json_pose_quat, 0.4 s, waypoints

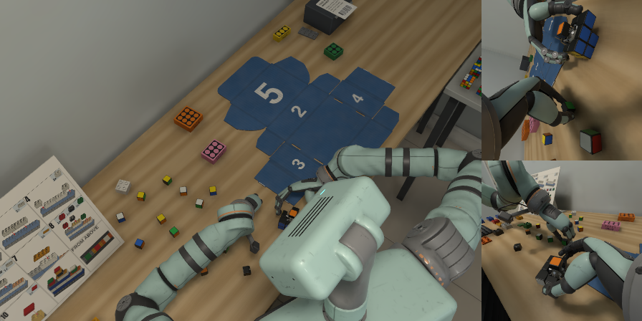R 382 -137 39, -48 59 -65, 79 62 -2, 61, tips 12 2 104, 20 75 106, 6 75 105. L 460 -39 16, 31 14 -94, -40 92 0, 8, tips 13 -24 105, 13 -53 106, 5 -37 62. Base. Camera -49 247 1185, 47 -26 -84, -49 -87 -1
{"right": {"position": [0.382, -0.137, 0.039], "rotation": [0.378, -0.401, -0.816, -0.173], "gripper": 0.061, "thumb": [0.012, 0.002, 0.104], "index": [0.020, 0.075, 0.106], "middle": [0.006, 0.075, 0.105]}, "left": {"position": [0.460, -0.039, 0.016], "rotation": [0.168, -0.202, 0.964, 0.037], "gripper": 0.008, "thumb": [0.013, -0.024, 0.105], "index": [0.013, -0.053, 0.106], "middle": [0.005, -0.037, 0.062]}, "base": [0.000, 0.000, 0.000]}

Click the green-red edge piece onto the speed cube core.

{"right": {"position": [0.383, -0.136, 0.082], "rotation": [0.339, -0.317, -0.872, -0.157], "gripper": 0.072, "thumb": [0.012, -0.004, 0.104], "index": [0.020, 0.082, 0.105], "middle": [0.005, 0.082, 0.105]}, "left": {"position": [0.460, -0.039, 0.031], "rotation": [0.167, -0.220, 0.960, 0.041], "gripper": 0.000, "thumb": [0.014, -0.034, 0.102], "index": [0.014, -0.042, 0.103], "middle": [0.005, -0.037, 0.059]}}
